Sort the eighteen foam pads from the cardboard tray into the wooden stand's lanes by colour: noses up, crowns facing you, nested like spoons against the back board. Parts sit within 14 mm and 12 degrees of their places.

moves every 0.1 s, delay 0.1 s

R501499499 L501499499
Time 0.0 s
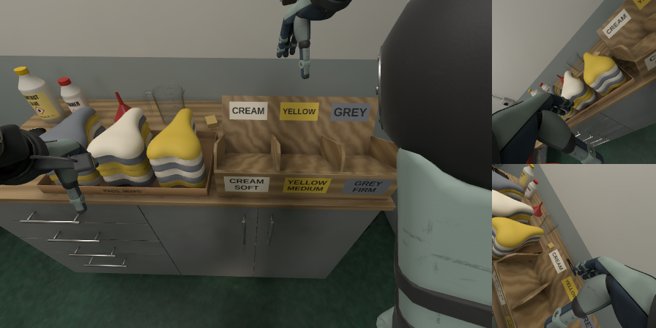C546 R523543357500600499471501596081t513490603i518589604m503590605r489590602e526509270 L432575310500600499530499405081t513510603i518411604m503411605r489410602e401521234 E483546

R501497499 L501497499
R501490499e500491502 L501490499e500491501
R501482499e500482501 L501481499e500482501
R501475498e501477501 L501475499e501477501
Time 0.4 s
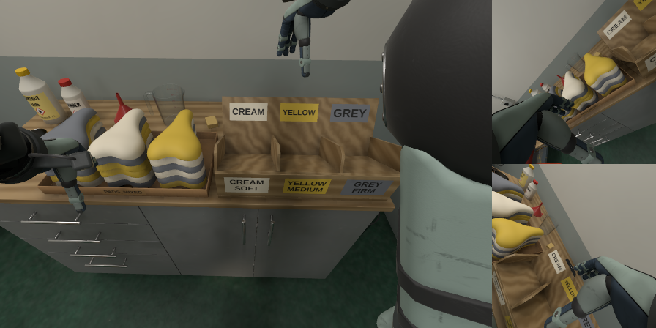C546 R523542357500600499470501596081t513490603i518589604m503590605r489590602e526510270 L432575310500600499530499405081t513510603i518411604m503411605r489410602e401522234 E483546

R501474498e503478502 L501474498e501477500
R501475499e502479502 L501475498e501478501
R501479499e500480502 L501479499e500479502
R501486499e496482501 L501486500e498482503
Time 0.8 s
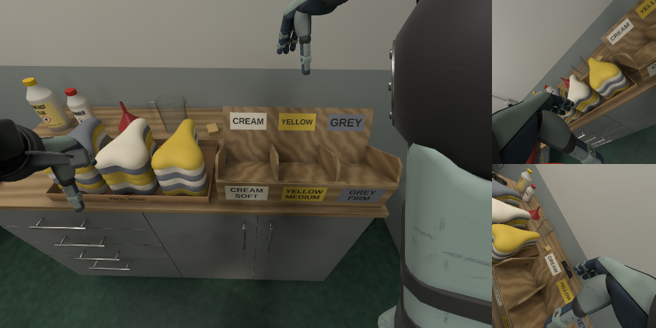C546 R523541357500600499471501596081t513490603i518589604m503590605r489590602e527509271 L432574310500600499530499405081t513510603i518411604m503411605r489410602e402521234 E483546

hold
hold
hold
hold
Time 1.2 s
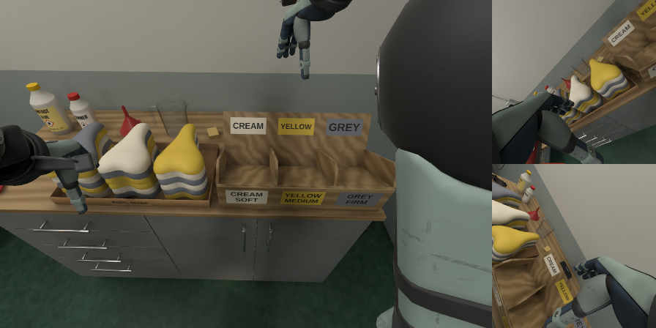C546 R523543357500600499471501596081t513490603i518589604m503590605r489590602e526509270 L432576310500600499530499405081t513510603i518411604m503411605r489410602e401521234 E483546

hold
hold
Re505497497
Re510494493
Re512494492
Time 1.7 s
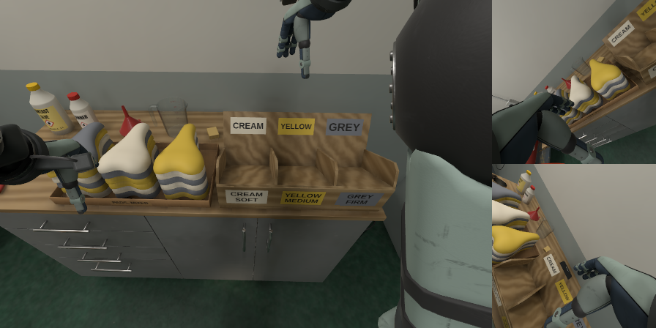C546 R523543357500600499470501596081t513490603i518589604m503590605r489590602e527508270 L432575310500600499530499405081t513510603i518411604m503411605r489410602e401521234 E483546

Re510495494
hold
hold
hold
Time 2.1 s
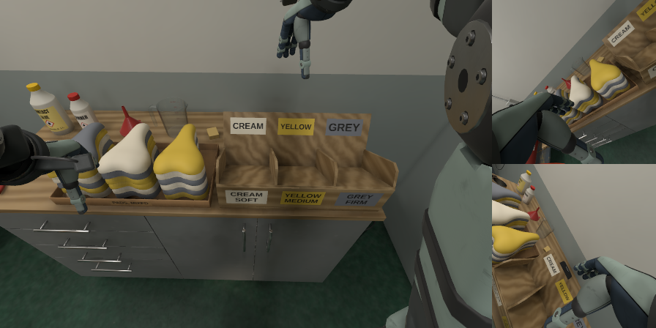C546 R523543357500600499470501596081t513490603i518589604m503590605r489590602e530506267 L432576310500600499530499405081t513510603i518411604m503411605r489410602e401521234 E483546

B500501499
R501499499 B502505492
B506511480
B510519467
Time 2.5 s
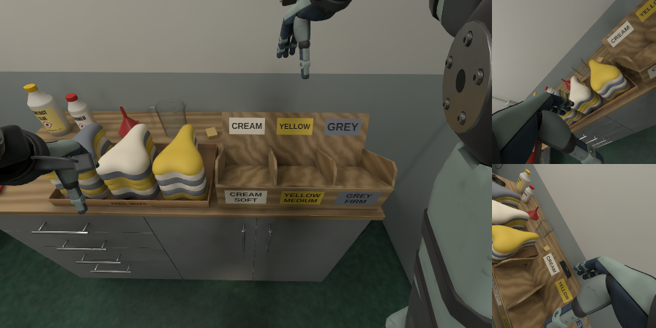C546 R523543357500600499470501595081t513490603i518589604m503590605r489590602e529507267 L432575310500600499530499405081t513510603i518411604m503411605r489410602e400521235 E483546

B514526456
B518532446
B521536438
B523540430
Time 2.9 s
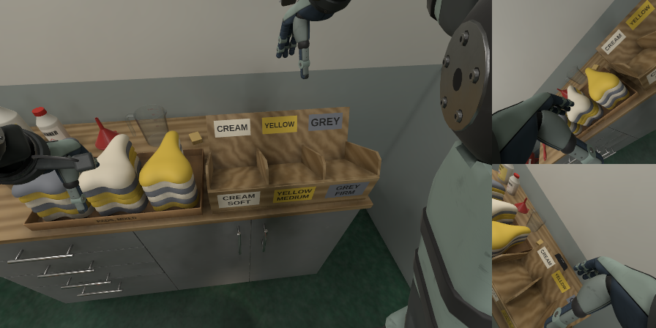C546 R523543357500600499470501595081t513490603i518589604m503590605r489590602e530507268 L432576311500600499530499405081t513510603i518411604m503411605r489410602e401521235 E483546

B524543425
B525544422
B526544422
L501499499 B526544423
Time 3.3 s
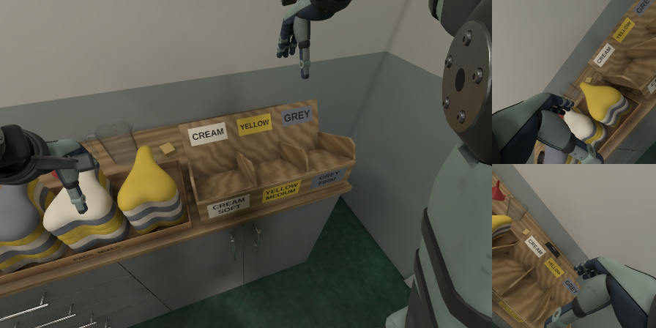C546 R523543357500600499470501595081t513490603i518589604m503590605r489590602e532507268 L432576310500600499530499405081t513510603i518411604m503411605r489410602e404521231 E483546

B524542427
B522539433
B519535440
B516529449
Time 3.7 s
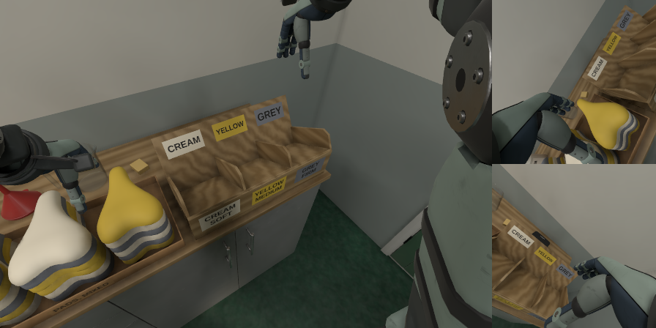C546 R523543357500600499470501595081t513490603i518589604m503590605r489590602e532506267 L432576310500600499530499405081t513510603i518411604m503411605r489410602e404521231 E483546

B512523460
B509517472
B505509484
hold
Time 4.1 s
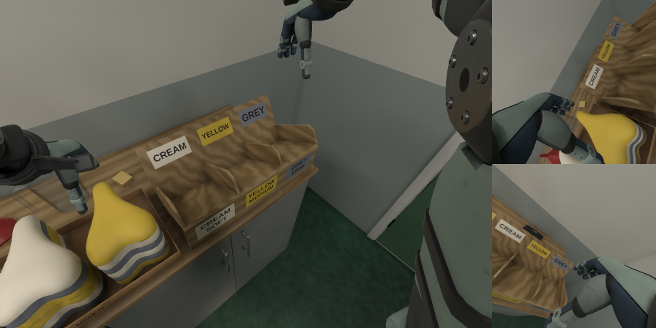C546 R523543356500600499470501596081t513490603i518589604m503590605r489590602e531506266 L432576310500600499530499405081t513510603i518411604m503411605r489410602e402521234 E483546

hold
hold
hold
hold
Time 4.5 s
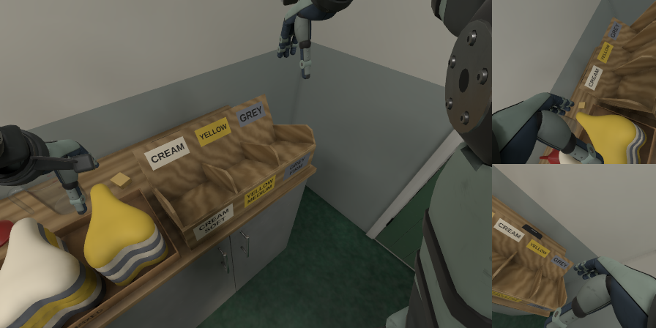C546 R523543356500600499470501595081t513490603i518589604m503590605r489590602e530506267 L432575310500600499530499405081t513510603i518411604m503411605r489410602e401521234 E483546

hold
hold
hold
hold
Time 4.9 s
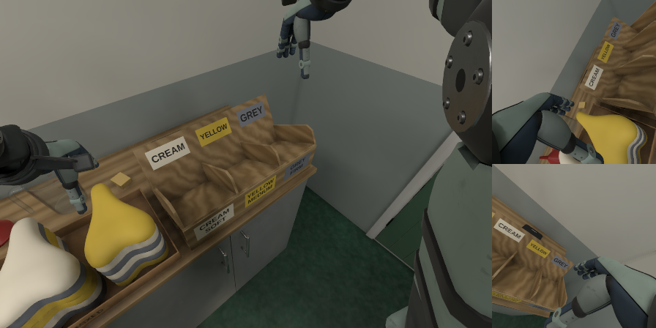C546 R523543357500600499470501595081t513490603i518589604m503590605r489590602e531506267 L432576310500600499530499405081t513510603i518411604m503411605r489410602e401521234 E483546

E501500
E516498
E544494
E579490
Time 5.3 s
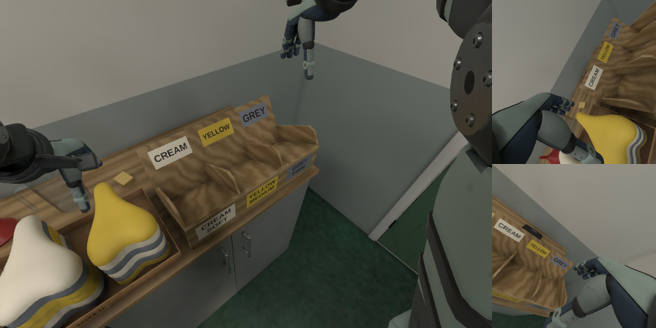C546 R527543356500600499473501596081t513490603i518589604m503590605r489590602e531507266 L434576312500600499527499404081t513510603i518411604m503411605r489410602e401521237 E484546

E606486
E618485
E611486
E587489
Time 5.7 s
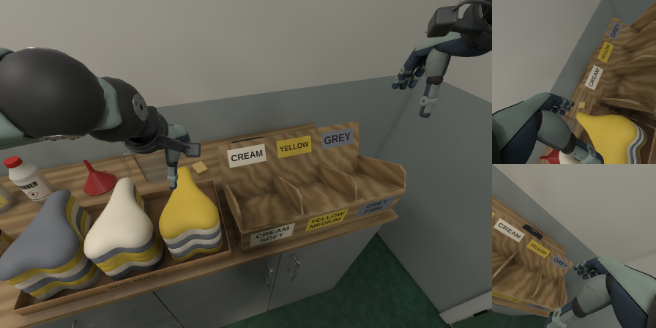C543 R577544333500600499516501599081t513490603i518589604m503590605r489590602e543508249 L475577332500600499485499401081t513510603i518411604m503411605r489410602e413522277 E509543

hold
hold
hold
hold
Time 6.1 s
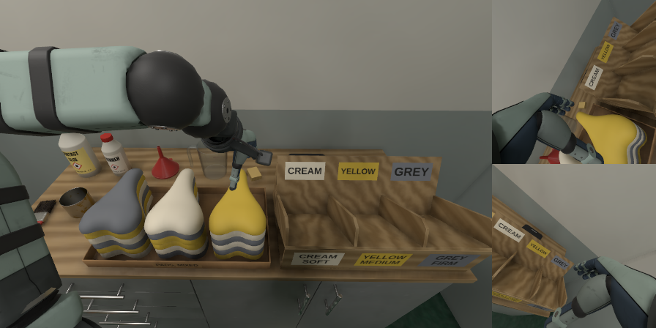C541 R599544312499600499539501592081t513490603i518589604m503590605r489590602e547508238 L499577335500600499462499408081t513510603i518411604m503411605r489410602e427523296 E523541

hold
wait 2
R506501493500502500500 L494501501500503500500t500498501i500502501m500502500r500503500
R513503487500505500500 L486504503501507500500t500496501i500505501m500505500r500505500
R520504479500508500500 L474506507501511500500t500496501r500505500
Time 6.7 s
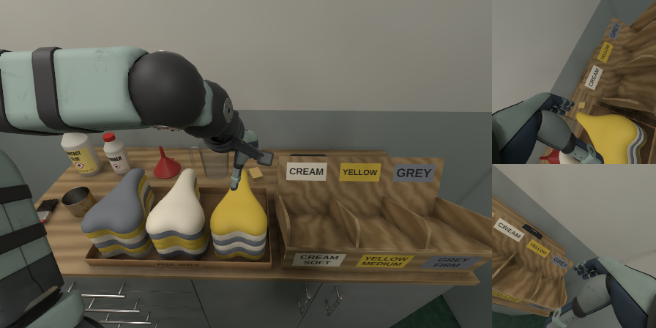C541 R601545310499600499541501591081t513490603i518589604m503590605r489590602e546508238 L498578335500600499459499409081t513509604i518412605m503411605r489412602e423525297 E523541

R526505472500510499500 L463507512501514501500t500496501i500505500m500505500r500505500
R531506468500511499500 L457508515501517501500t500495501i500502500m500501500r500504500
R534507467500512499500 L455508517501518501500t500481502i500509502m500505501
R536507467501513500500 L454509518502518501500t500498500i500501500m500502500
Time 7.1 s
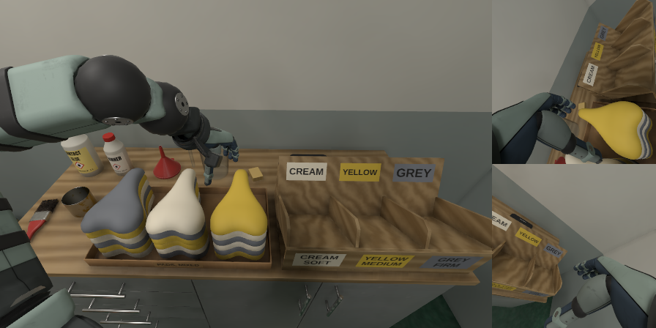C541 R611547300500600499552501585081t513490603i518589604m503590605r489590602e546508236 L485581340499600501443500418075t513505605i518418605m503416605r490417602e409535296 E523541

R536508467500513500500 L454509518502518501500t500491501i500507501m500504500
R534508467500512500500 L454510518501517501500t500508499i500496499m500500499
R532507469500511499500 L454510518501517501500t500497500i500501500m500502500
R525505476500509499500 L454511518502518502500t500506498i500496499m500499500
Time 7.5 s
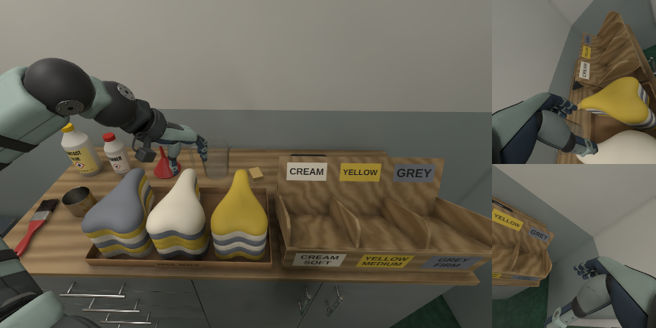C541 R625551287499600500567501574081t513490603i518589604m503590605r489590602e550507235 L465585348499600502423501436063t513496606i518423606m503420605r490418602e396551293 E523541

R517504483500506500500 L454511519502518502500
R508502491500503500500 L454512519502517501500t500505499
R503500496 L454513518502517501500
L455514518501518502500
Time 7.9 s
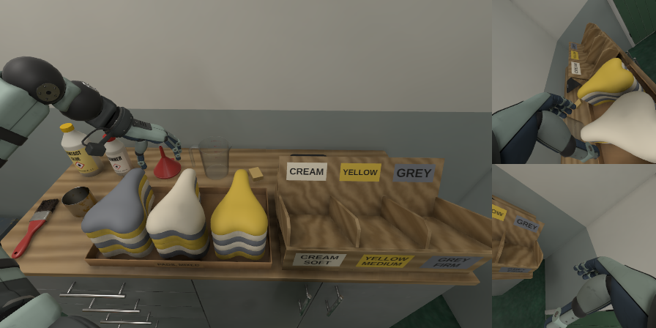C541 R633553280500600500574500568081t513490603i518589604m503590605r489590602e552507235 L445590357500600504409502458070t513501604i518419605m503419605r490418602e393558293 E523541

L456515518501518502500
L458517518501517501500e528473519
L458519518502516501500e536475525
L459521517503514501500e535487527
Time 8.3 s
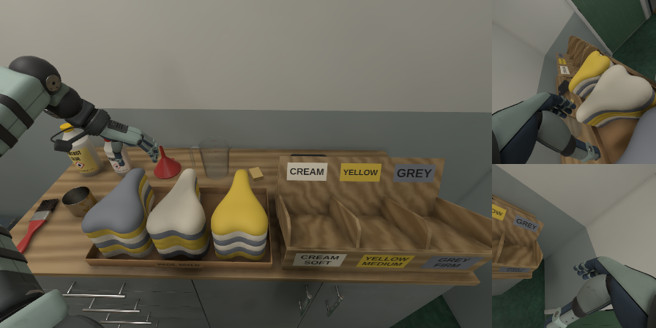C541 R633552280500600500574500567081t513490603i518589604m503590605r489590602e552507235 L426598365501600505402502482071t513502605i518419605m503419605r490418602e401550298 E523541

R501500498 L464523514502513501500e524505525
L475523508501509501500e510512515
L486519502500505501500e500511506
L495511499e498507502
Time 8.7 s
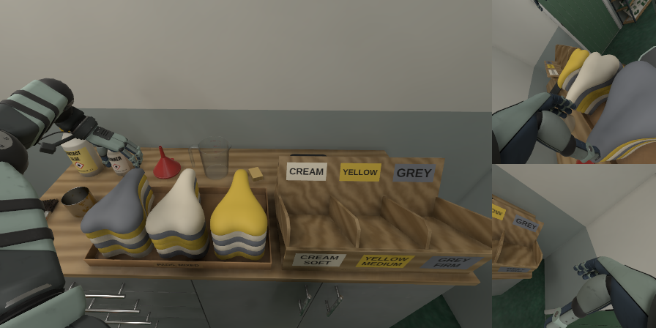C541 R633553280500600500574500567081t513490603i518589604m503590605r489590602e552507235 L411607371501600507400501501071t513502605i518419605m503419605r490418602e411549307 E523541

hold
L502499498501500500500
hold
hold
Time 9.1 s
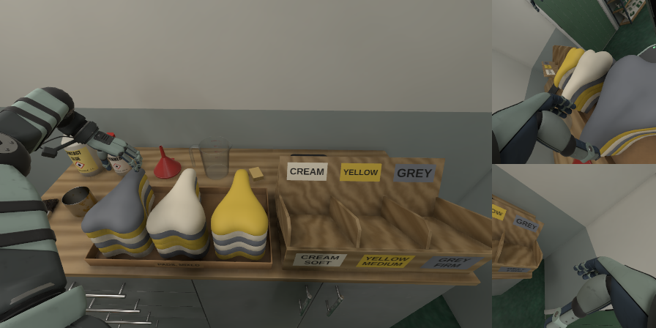C541 R633552280500600500574500567081t513490603i518589604m503590605r489590602e552507235 L410610372500600507400500502071t513502605i518419605m503419605r490418602e410551308 E523541

hold
hold
R500499497 L501498497
hold
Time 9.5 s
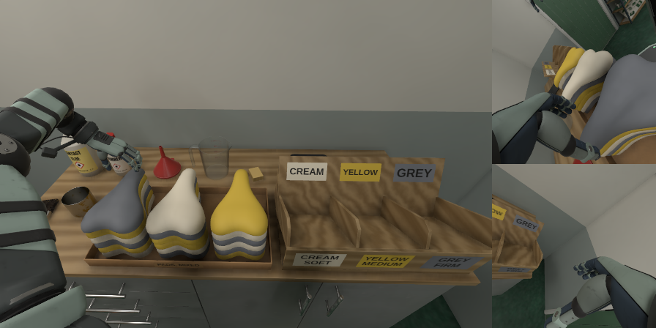C541 R633552280500600500574500567081t513490603i518589604m503590605r489590602e552507235 L410610372501600508400500502071t513502605i518419605m503419605r490418602e410551308 E523541

hold
hold
hold
L501507498
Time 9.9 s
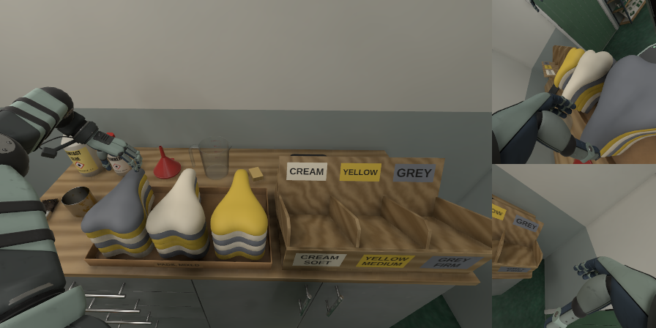C541 R633552280500600500574500567081t513490603i518589604m503590605r489590602e552507235 L410610371501600508400500502071t513502605i518419605m503419605r490418602e410550308 E523541

L501516498
L501525499501500499500
L501529499t500499500i500502500m500502500r500502500
L501524499t500496500m500501500r500504500
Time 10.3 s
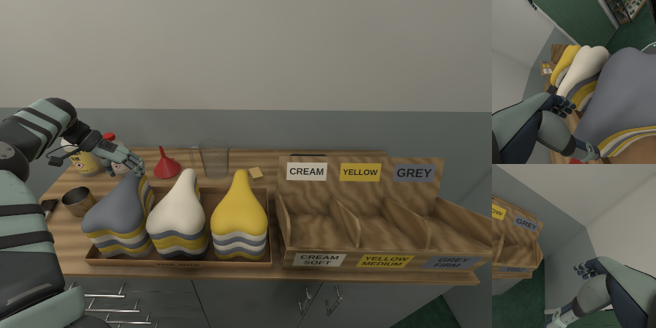C541 R633552280500600500574500567081t513490603i518589604m503590605r489590602e552507235 L410618372501600508400501502071t513502605i518419605m503419605r490418602e408554308 E523541

R501500498 L501515499t500482501i500510501m500505500
L501507498t500498500i500502500m500502500r500502500
L501501498t500490500i500506500m500504500
Lt500507499i500497499m499500500
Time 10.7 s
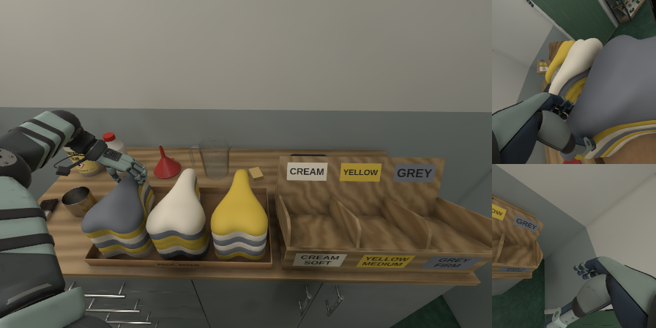C541 R633552279500600500574500567081t513490603i518589604m503590605r489590602e552507234 L410625372501600508400501502057t513493605i518425606m504422605r490422602e407557308 E523541

Lm500499500
Lm500499500
Lt500499500i500502500m500502500r500502500
Lt500495500i500506500m500505500r500505500
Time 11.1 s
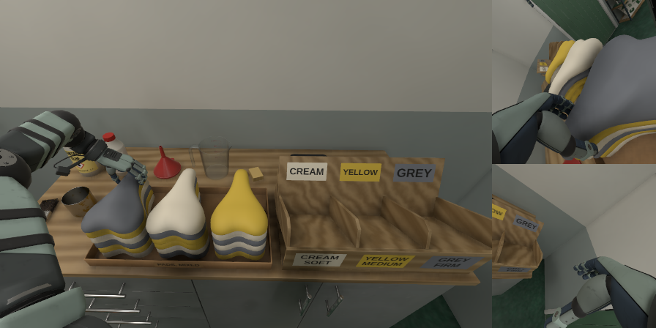C541 R633552279500600500574500567081t513490603i518589604m503590605r489590602e552507235 L410625372501600508400501502063t513498605i518423605m503423605r490422602e407558308 E523541

Lm500505500r500505500
Lt500496500i500506500m500505500r500505500
Lt500496500i500506500m500505500r500505500
Lt500496500i500501500m500505500r500505500
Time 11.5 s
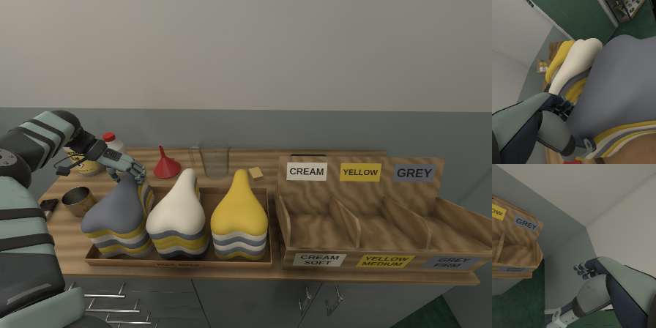C541 R633552279500600500574500567081t513490603i518589604m503590605r489590602e552507235 L410625372501600508400501502052t513493605i518430605m503429605r490429602e406558308 E523541

Lt500501500m500505500r500505500
Lm500505500r500505500
Lt500493500i500505500m500502500r500504500
Lt501482498i500510499m500503499
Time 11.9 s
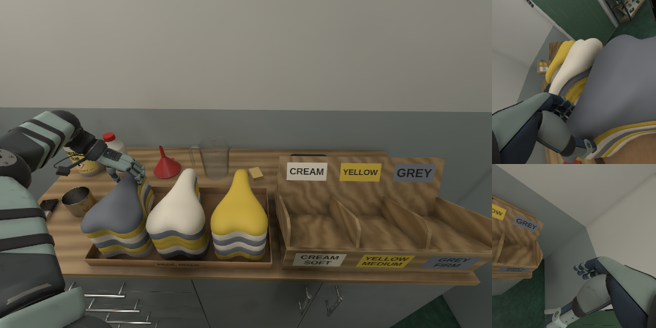C541 R633552279500600500574500567081t513490603i518589604m503590605r489590602e552507235 L410625372501600508400501502050t513494605i518430605m503433606r490434602e406558308 E523541

L500498498t501475497i500513499m500504499
L501491498t501477497m500505499r500503500
L501482498t501477496i500514498m500508498r500504499
L502469498
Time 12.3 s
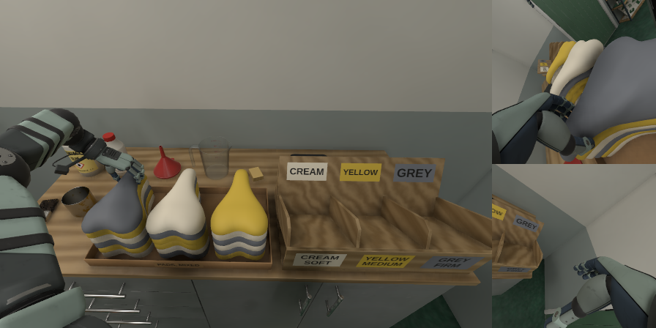C541 R633552279500600500574500567081t513490603i518589604m503590605r489590602e552507234 L410622372501600509400501502046t513490605i518431605m503432605r490435602e407557307 E523541

L505460497501499500500
L518455496503500500500
L531457494504500500500
L542464494505500500500
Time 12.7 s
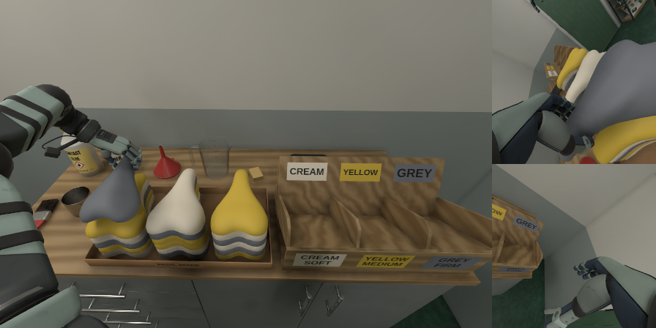C541 R633552279500600500574500567081t513490603i518589604m503590605r489590602e552507234 L415606371501599512400501502043t513488604i518433605m503434605r490436601e408548304 E523541

L549471493506500500500
L552477493507500500500
L553481493508500499500r500503500
L554484493508500499500
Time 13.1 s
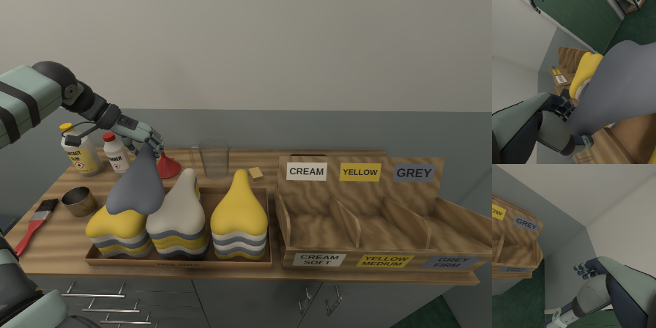C541 R633552280500600500574500567081t513490603i518589604m503590605r489590602e552507235 L435595370501598521400501502040t513487604i518434605m503435604r490437601e404543297 E523541

L555486493508500499500
L556487493508501500500t501479496i499515498m501508499r500503500
L556489493508501500500
L556491493508500499500
